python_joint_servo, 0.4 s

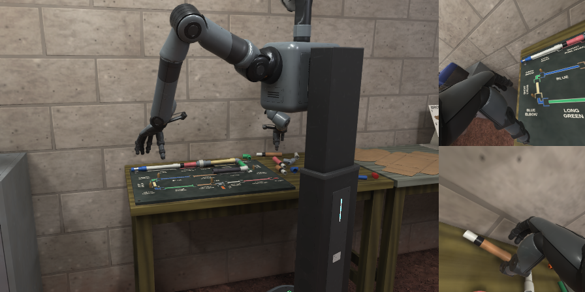R joints 86 59 -132 100 -151 62 -37, 511 -377 76, 16 -17 -97, 70 -67 23, 54, tips 17 11 124, 27 82 125, 6 82 125, -13 40 66. L joints 21 120 -79 121 -31 -11 139, 385 452 180, 0 1 -100, -99 -13 0, 96, tips 17 13 122, 29 -106 123, 6 -107 125, -18 -107 121. Torso joints 782. Base. Camera -895 1115 543, 77 -60 -23, -61 -79 0
right.servo_j([1.495, 1.026, -2.307, 1.748, -2.629, 1.074, -0.642])
right.gripper.move(0.054)
right.move_thumb(0.017, 0.011, 0.124)
right.move_index(0.027, 0.082, 0.125)
right.move_middle(0.006, 0.082, 0.125)
right.move_ring(-0.013, 0.040, 0.066)
left.servo_j([0.364, 2.098, -1.378, 2.117, -0.544, -0.200, 2.419])
left.gripper.move(0.096)
left.move_thumb(0.017, 0.013, 0.122)
left.move_index(0.029, -0.106, 0.123)
left.move_middle(0.006, -0.107, 0.125)
left.move_ring(-0.018, -0.107, 0.121)
torso.move(0.782)
base.move(0.000, 0.000, 0.000)

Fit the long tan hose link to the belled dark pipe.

right.servo_j([1.447, 1.062, -2.296, 1.740, -2.755, 1.028, -0.649])
right.move_index(0.026, 0.082, 0.125)
left.servo_j([0.364, 2.093, -1.380, 2.113, -0.546, -0.202, 2.419])
torso.move(0.783)
